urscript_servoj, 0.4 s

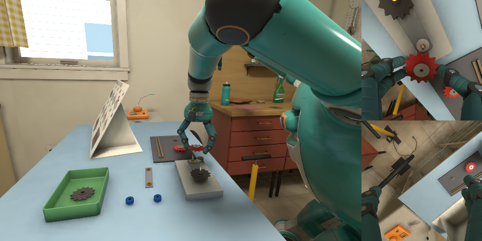R joints 135 64 -67 87 116 -115 -29, 478 -167 341, 0 0 -100, 0 100 0, 126, tips 0 -75 146, 12 74 147, -12 74 147. L joints 131 76 -104 122 -76 71 70, 434 194 82, 1 -1 -100, 100 5 1, 49, tips 0 33 145, 12 -33 146, -12 -33 146. Torso joints 400. Base. Camera 253 725 318, 40 -88 -26, -91 -42 3
servoj([2.3560, 1.1118, -1.1727, 1.5101, 2.0163, -2.0026, -0.5100]) # right
rq_move(0) # right
set_thumb([0.000, -0.075, 0.146]) # right
set_index([0.012, 0.074, 0.147]) # right
set_middle([-0.012, 0.074, 0.147]) # right
servoj([2.2786, 1.3276, -1.8084, 2.1223, -1.3284, 1.2461, 1.2267]) # left
rq_move(156) # left
set_thumb([0.000, 0.033, 0.145]) # left
set_index([0.012, -0.033, 0.146]) # left
set_middle([-0.012, -0.033, 0.146]) # left
set_torso([0.400])
set_base([0.000, 0.000, 0.0000])

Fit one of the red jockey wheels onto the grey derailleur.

servoj([2.2746, 1.3389, -1.8089, 2.1224, -1.3306, 1.2485, 1.2143]) # left
rq_move(186) # left
set_thumb([0.000, 0.025, 0.143]) # left
set_index([0.012, -0.027, 0.146]) # left
set_middle([-0.012, -0.028, 0.146]) # left
set_base([0.000, 0.000, 0.0001])
